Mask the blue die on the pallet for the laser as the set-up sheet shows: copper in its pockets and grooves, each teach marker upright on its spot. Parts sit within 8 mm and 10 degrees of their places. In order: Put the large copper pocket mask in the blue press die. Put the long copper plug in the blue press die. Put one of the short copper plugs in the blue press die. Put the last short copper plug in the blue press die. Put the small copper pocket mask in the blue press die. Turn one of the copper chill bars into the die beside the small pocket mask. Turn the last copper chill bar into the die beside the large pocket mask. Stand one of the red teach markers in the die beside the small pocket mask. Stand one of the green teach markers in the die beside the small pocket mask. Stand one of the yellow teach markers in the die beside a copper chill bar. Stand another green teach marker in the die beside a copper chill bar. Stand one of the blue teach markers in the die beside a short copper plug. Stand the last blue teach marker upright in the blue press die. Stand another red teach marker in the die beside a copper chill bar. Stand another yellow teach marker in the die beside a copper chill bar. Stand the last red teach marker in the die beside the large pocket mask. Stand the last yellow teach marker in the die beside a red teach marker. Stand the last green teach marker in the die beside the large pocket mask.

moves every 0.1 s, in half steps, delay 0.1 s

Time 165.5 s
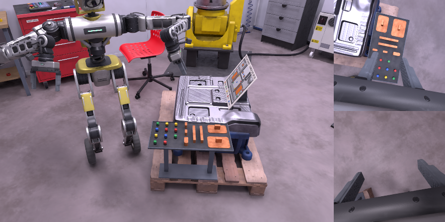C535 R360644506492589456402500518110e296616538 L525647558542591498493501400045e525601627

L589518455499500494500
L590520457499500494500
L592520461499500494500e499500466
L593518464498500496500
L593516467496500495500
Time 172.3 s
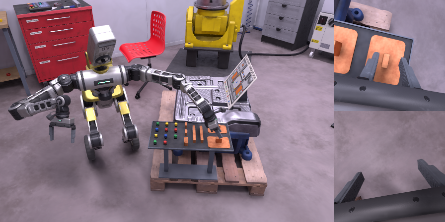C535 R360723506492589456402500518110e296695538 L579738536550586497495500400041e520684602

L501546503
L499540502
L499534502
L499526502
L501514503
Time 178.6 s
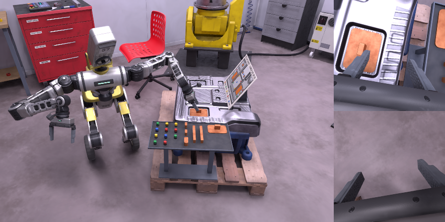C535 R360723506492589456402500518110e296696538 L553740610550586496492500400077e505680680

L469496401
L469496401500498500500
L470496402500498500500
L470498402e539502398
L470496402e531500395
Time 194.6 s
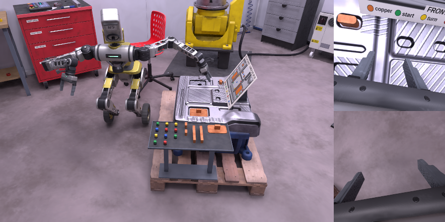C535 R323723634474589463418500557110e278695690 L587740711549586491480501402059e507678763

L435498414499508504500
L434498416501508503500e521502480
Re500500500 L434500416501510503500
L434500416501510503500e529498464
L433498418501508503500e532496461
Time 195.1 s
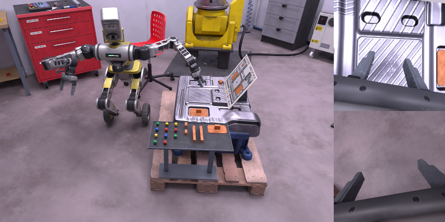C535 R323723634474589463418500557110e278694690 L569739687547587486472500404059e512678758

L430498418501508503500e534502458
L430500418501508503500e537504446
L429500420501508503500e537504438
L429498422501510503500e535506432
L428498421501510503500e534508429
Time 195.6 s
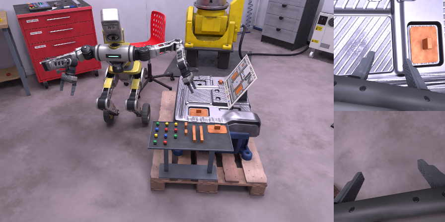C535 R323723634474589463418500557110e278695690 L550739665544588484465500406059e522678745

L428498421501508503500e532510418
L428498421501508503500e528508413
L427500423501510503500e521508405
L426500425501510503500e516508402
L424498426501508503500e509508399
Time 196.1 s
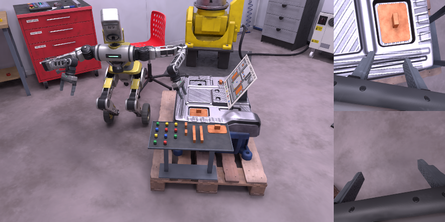C535 R323723634474589463418500557110e278695690 L530738643540590481457500410059e530680721

L423498425501508503500
L423498425502508501500
L423498428502508501500
L421498428501510503500
L421498428501510503500
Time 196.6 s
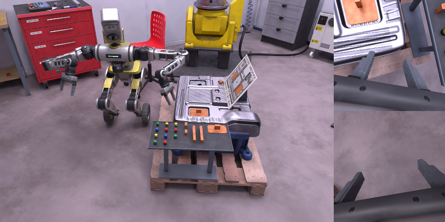C535 R323723634474589463418500557110e278695690 L508738622537590479450500413059e530682692

L421498428501508503500
L419498430501508503500
L419498430501510503500
L418498432501510503500e445500421
L418498432501510503500e437496423
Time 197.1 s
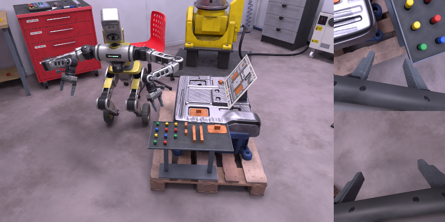C535 R323723634474589463418500557110e278695690 L486737602533592477443500418059e518684666

L418498432499508502500e434500430
L417498433502508501500e427498433
L416498435502510501500
L418496436501510503500
L421496441499508502500
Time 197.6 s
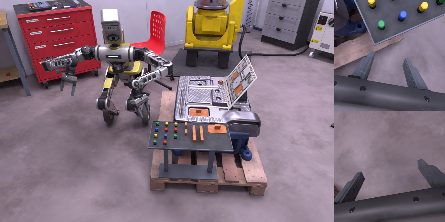C535 R323724634474589463418500557110e278696689 L463737583530592476436501423059e498684647

L433500449499508502500
L463500472
L491500492
hold
hold
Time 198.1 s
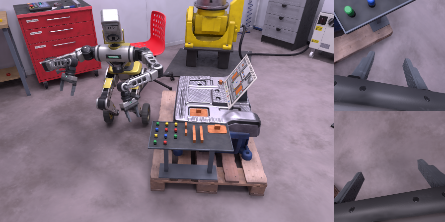C535 R323723634474589463418500557110e278696689 L449736573527593475432500426059e484684639

hold
hold
L502502501
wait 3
B503500500
B511500501
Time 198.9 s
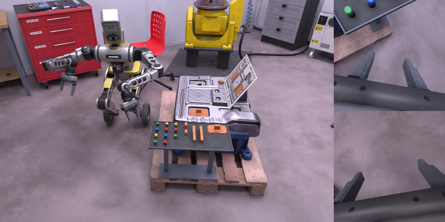C535 R323723634474589463418500557110e278696689 L449737573527593474432500426059e484684639

B523500503
B534500505
B543500506
B551500507
B557501508
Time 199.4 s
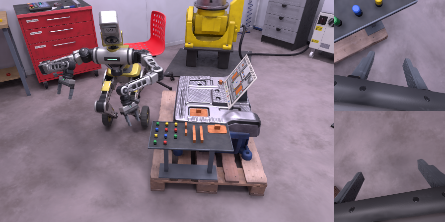C535 R324723618475589462417500556110e278696674 L450737560528593475433500426059e484684626

B561501508
B564501508
B564500508
B563500508
B559500508
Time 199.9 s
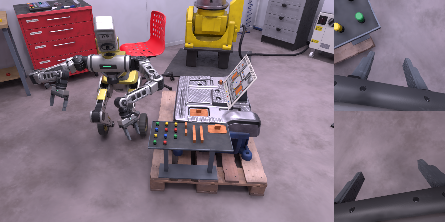C535 R325723582476589462415500553110e277696636 L453737527528593476436500423059e485684595

B554501508
B546501507
B538500505
B528500503
B517500502
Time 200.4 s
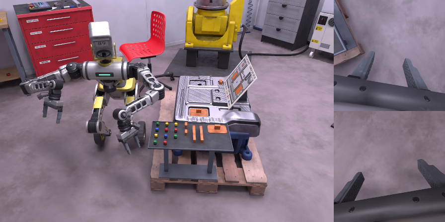C535 R327723552477589461414500551110e278696604 L457737500529593477438500422059e487684569

B507500502
B501500507
B499500518
B499500532
R501500498 L502500501 B500500544
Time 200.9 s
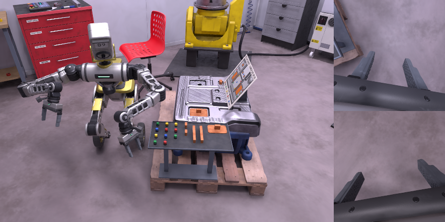C535 R330723545478589461412500548110e279696596 L461737498530593477440500420059e489684567

B501500554
L503500499 B501500562
L502500501 B500500568
R502500501 B500500572
B500500573
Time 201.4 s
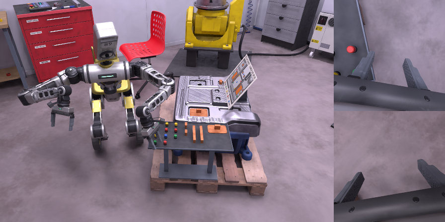C535 R353723532487589457404500528110e293696571 L492737515534593484459500409059e504684589

L500502500 B500500572
B500500569
B500500563
B500500555
B500500545
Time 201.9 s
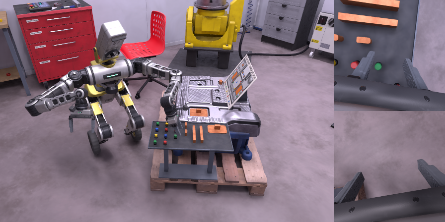C535 R385723524499589455400500502110e316696545 L523737544537593494484499401059e515684619

L498500499 B500500533
R498500499 B500500521
L499500497
R497500501 L499500497
hold
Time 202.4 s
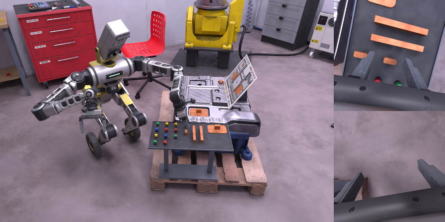C535 R398723523504589455400500490110e328696537 L533737559537593498496499400059e517684632

hold
hold
L493520495
L488538492
L492546494
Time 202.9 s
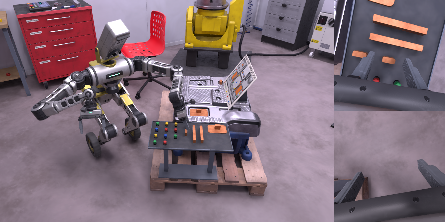C535 R398723523504589455400500491110e327696537 L533737558537593498495499400059e517685631

L497542498
L498536499
L500528500
L500514500
L500504500
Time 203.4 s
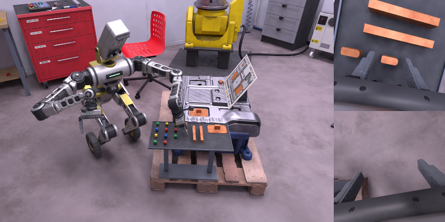C535 R398723523504589455400500491110e327696537 L531749557537593498495500400059e516691630

hold
L500500500500500500460
L500500500500500500460
L500500500500500500462
hold
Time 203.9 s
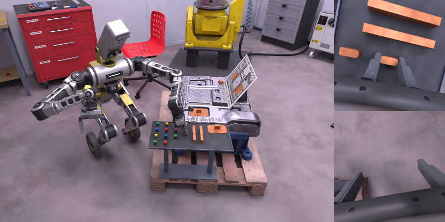C535 R398723523504589455400500491110e327696537 L531750557537593498495500400033e516691630

L500498500
L500484500
L500466500
L500454500
L500452500
L500470500
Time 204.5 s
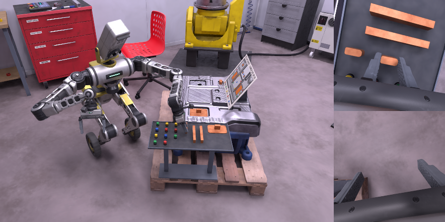C535 R398723523504589455400500491110e327696537 L531744557537593498495500400033e516688630

L500490500
hold
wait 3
L499498497
hold
hold
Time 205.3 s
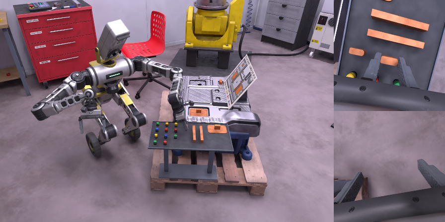C535 R398723523504589455400500491110e327696537 L531740557537593498495500400033e516687630

hold
L514496529e516492530
L529494561e531486560
L541496579
L544500588
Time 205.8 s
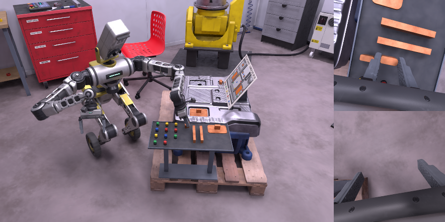C535 R398724524504589455400500491110e327696537 L535739565538593497495499400033e520685636

L546496592500502500500
L546500592
L547500591
L547500591
L546500592e500490585
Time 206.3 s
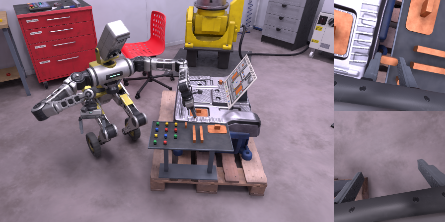C535 R398723523504589455400500491110e327696537 L548739591537593497494499400033e526685662

L546500592
L546500592
L546500592502502501500
L547498591
L547500591
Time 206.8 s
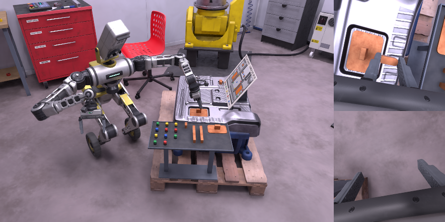C535 R398724523504589455400500491110e327696537 L561739616537593497493500400033e524684686

L546500592
L546498592
L546498592
L548500593501502498500
L546500592
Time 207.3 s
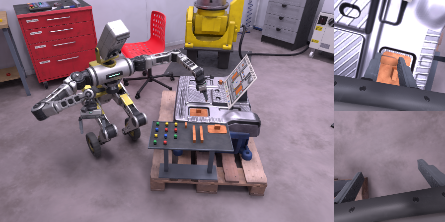C535 R398723523504589455400500491110e327696537 L574739642537593497493500400033e516683703

L547498591
L547498591
L546500592
L546500592
L546500592
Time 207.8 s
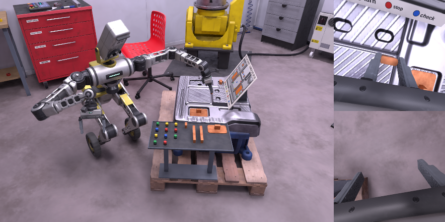C535 R398723523504589455400500491110e327696537 L587739668537593497492500400033e510682713

L546498592500502500500
L546500592
L545504589
L541512582501500498500
L529530556
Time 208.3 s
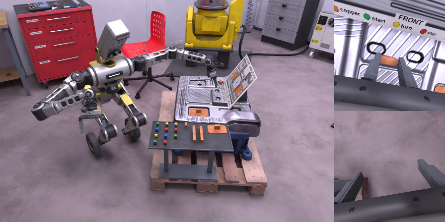C535 R398723523504589455400500491110e327696537 L600740693537593496491500400033e510682714

L515544527
L505532511
L501510503
hold
hold
L500518500
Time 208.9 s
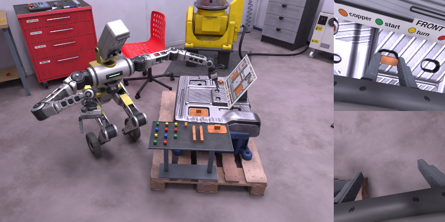C535 R398723523504589455400500491110e327696537 L603747699537593497491500400033e512683711

L500538500
L501542498
L500534500
L498526499
L498518499
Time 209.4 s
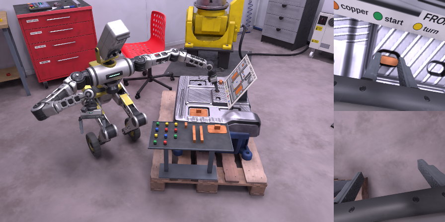C535 R398723523504589455400500491110e327696537 L603755699537593497491500400033e513684708

L497514501
hold
hold
L500502500500500500500
hold
hold
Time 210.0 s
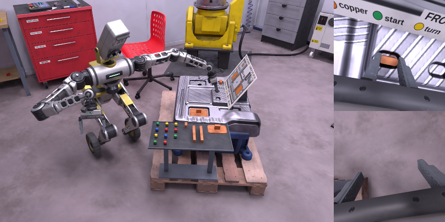C535 R398724523504589455400500491110e327696537 L603756699539592496491500400033e513684708

hold
L500500500500500500500
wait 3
L500500500500500500514
L500500500500500500512
hold
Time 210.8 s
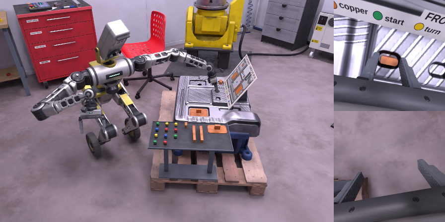C535 R398723523504589455400500491110e327696537 L603756699539592496491500400047e513684709

hold
L500496500
L497480501502502504500
L495460497501502506514
L490436486
L482428470
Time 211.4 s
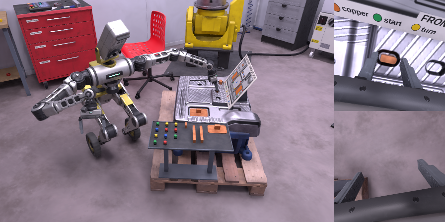C535 R398723523504589455400500491110e327696537 L603751699537593496490500400047e513683709

L466452443501498503500
L453482419
L449496409501500503500
L449498409499500504500
L447498408
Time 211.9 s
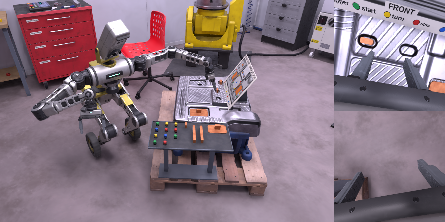C535 R398723523504589455400500491110e327696537 L593741682536593497491500400059e509681714

L447498408499498504500
L446498409501498506500
L447498408501500506500
L449498409499500504500
L449498409499500504500
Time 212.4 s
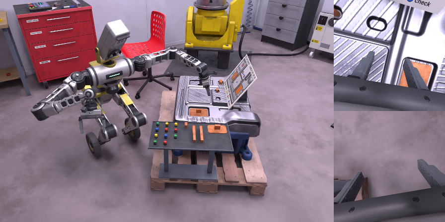C535 R398723523504589455400500491110e327696537 L578740656532595498492501400059e512682710

L446498409499500504500
L447498408499500504500
L449498409501498506500
Re500502500 L449498409501498506500e527506439
L447496411499500504500
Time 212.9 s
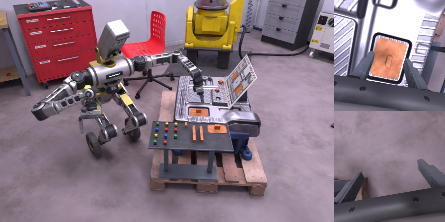C535 R398723523504589455400500491110e327696537 L563739631528596499493500400059e519685698

L447496411499500504500
L446498409
L447498408501500503500
L449498409499500504500
L449498409499498504500
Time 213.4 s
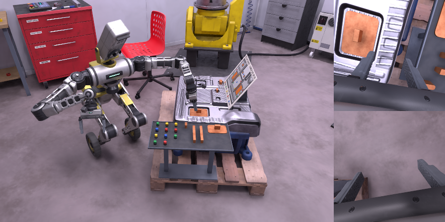C535 R398723523504589455400500491110e327696537 L549738605525597499494500400059e525687677

L446496409499498504500e501500411
L447496411499500504500e495498409
L453496417e489500420
L459500428501500503500e487498428
L477500460e491500460
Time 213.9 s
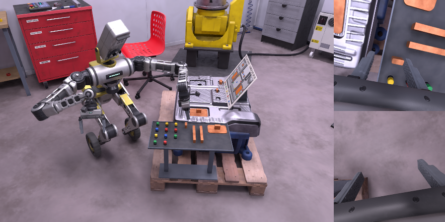C535 R398723523504589455400500491110e327696537 L534737581521598499495500400059e525688653

hold
hold
L500500500
L500506500
L500522500
